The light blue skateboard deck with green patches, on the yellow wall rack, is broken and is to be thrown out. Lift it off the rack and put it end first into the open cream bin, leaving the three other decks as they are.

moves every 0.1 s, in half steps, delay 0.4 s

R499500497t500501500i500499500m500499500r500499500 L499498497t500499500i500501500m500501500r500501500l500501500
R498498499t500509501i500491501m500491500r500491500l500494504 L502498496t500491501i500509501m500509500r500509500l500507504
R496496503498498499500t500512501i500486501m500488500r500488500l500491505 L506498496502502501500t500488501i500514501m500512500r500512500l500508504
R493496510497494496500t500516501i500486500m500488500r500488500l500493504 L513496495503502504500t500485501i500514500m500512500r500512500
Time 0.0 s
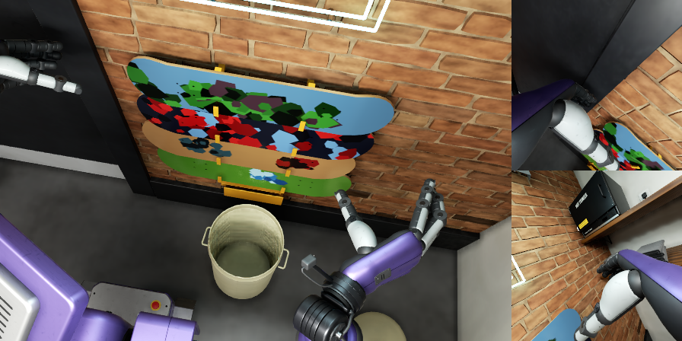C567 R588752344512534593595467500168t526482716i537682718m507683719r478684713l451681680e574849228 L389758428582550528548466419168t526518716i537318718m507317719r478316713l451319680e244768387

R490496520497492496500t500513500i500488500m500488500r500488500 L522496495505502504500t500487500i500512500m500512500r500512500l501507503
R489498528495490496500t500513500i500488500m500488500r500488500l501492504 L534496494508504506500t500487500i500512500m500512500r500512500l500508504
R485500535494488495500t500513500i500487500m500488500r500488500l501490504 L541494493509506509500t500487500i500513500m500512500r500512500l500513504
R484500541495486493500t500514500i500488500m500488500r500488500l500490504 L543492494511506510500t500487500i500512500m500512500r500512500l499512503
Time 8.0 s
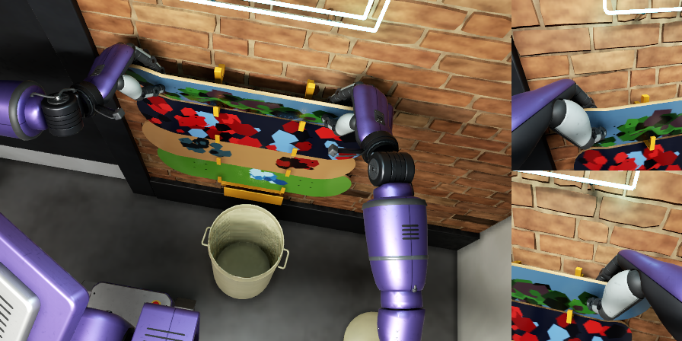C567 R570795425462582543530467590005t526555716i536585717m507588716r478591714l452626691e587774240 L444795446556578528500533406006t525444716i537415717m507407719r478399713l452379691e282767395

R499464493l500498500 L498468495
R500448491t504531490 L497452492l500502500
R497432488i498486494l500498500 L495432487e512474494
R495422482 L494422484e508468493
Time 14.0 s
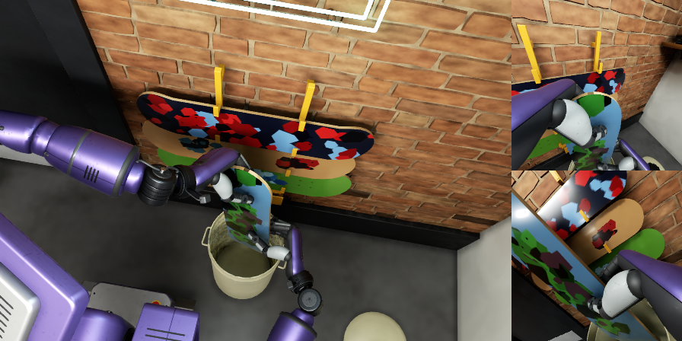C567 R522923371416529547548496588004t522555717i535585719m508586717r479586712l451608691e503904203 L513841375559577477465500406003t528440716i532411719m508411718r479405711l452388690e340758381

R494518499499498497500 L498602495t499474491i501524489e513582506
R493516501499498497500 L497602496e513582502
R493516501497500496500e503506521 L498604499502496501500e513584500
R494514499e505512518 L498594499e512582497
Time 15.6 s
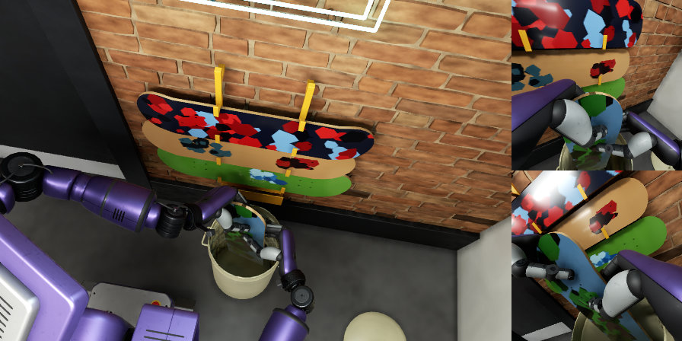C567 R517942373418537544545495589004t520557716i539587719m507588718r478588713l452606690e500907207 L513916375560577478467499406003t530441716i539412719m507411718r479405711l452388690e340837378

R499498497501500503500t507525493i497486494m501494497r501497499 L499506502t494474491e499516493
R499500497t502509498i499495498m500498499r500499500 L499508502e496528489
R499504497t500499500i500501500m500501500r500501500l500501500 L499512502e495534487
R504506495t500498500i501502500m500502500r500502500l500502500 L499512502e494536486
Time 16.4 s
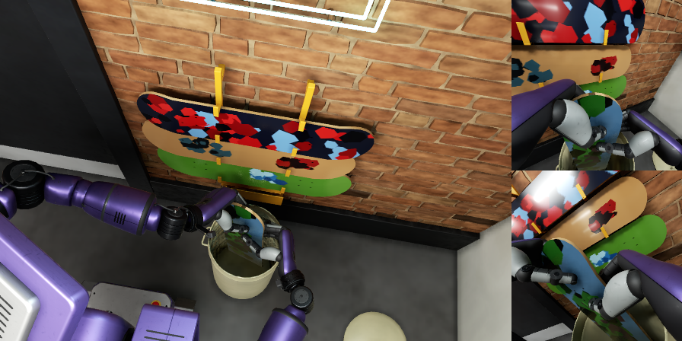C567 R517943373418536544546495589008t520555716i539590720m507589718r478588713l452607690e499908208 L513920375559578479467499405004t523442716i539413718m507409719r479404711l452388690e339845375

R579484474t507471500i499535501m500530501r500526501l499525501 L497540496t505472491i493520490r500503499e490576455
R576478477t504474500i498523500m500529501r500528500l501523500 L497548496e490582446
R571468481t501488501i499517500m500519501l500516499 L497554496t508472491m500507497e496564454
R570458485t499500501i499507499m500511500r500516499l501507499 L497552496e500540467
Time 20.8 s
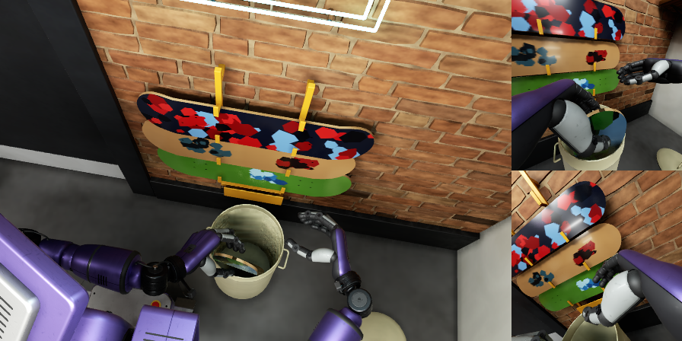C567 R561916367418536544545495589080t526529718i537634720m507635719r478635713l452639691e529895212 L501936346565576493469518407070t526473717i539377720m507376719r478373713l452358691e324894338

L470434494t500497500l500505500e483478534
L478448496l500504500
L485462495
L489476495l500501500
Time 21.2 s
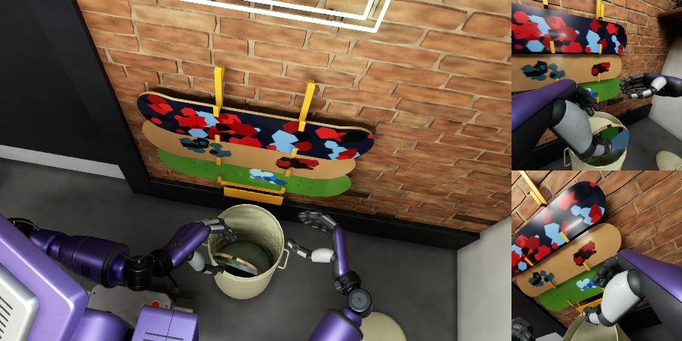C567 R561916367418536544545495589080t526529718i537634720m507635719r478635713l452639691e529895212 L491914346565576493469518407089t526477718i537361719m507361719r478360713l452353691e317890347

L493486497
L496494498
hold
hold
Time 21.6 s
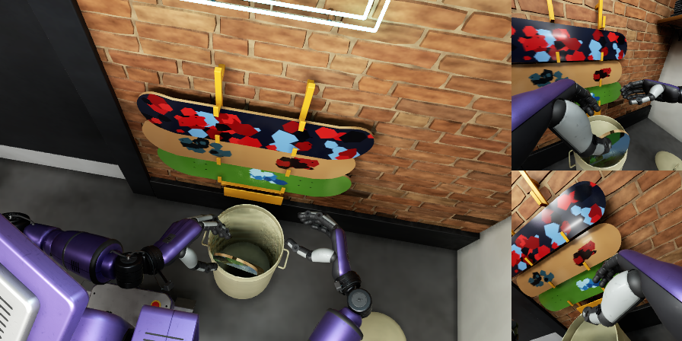C567 R561916367418536544545495589080t526529718i537634720m507635719r478635713l452639691e529895212 L487905345565576493468518407088t526475717i536361720m507361719r478360713l452357691e316888350

hold
hold
L498500499
hold
hold
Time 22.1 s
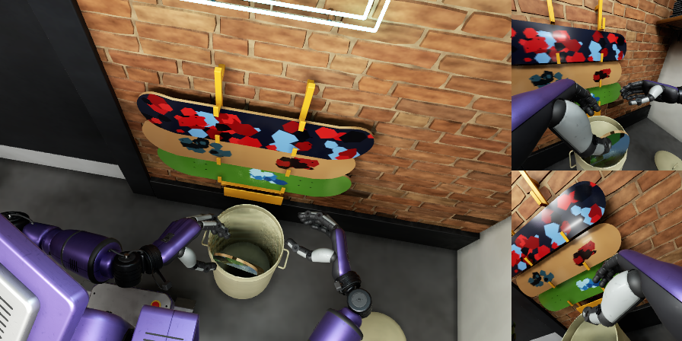C567 R561916367418536544546495589080t526529718i537634720m507635719r478635713l452639691e529895212 L487904345565576492468518407088t526475717i536361720m507361719r478360713l452357691e316888350

hold
hold
hold
hold
hold
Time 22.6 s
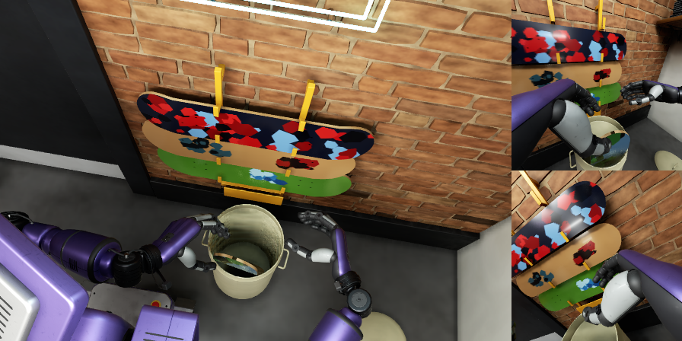C567 R561916367418536544546495589080t526529718i537634720m507635719r478635713l452639691e529895212 L487904346565576492468518407088t526475717i536361720m507361719r478360713l452357691e316888350

hold
hold
hold
hold
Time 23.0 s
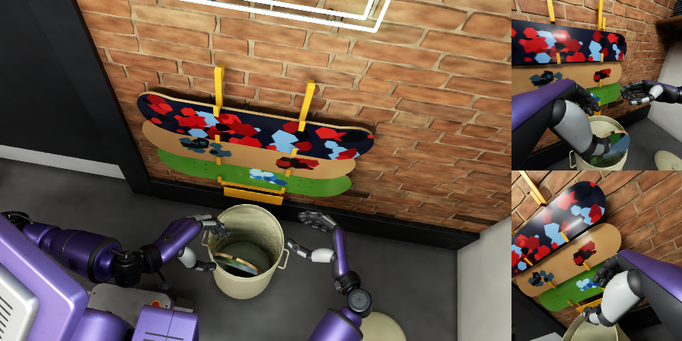C567 R561916367418536544546495589080t526529718i537634720m507635719r478635713l452639691e529895212 L487904346565576492468518407088t526475717i536361720m507361719r478360713l452357691e316888350

hold
hold
hold
hold
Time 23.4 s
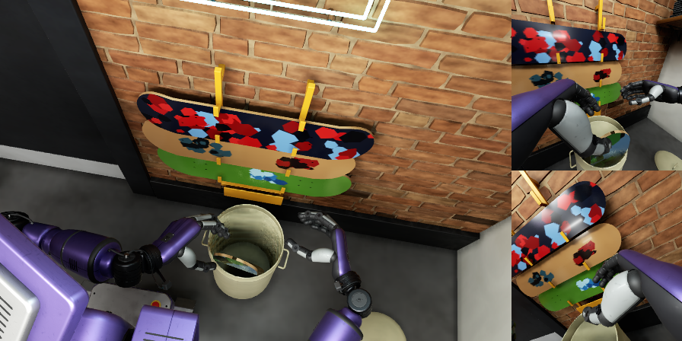C567 R561916367418536544546495589080t526529718i537634720m507635719r478635713l452639691e529895212 L487904346565576492468518407088t526475717i536361720m507361719r478360713l452357691e316888350

done
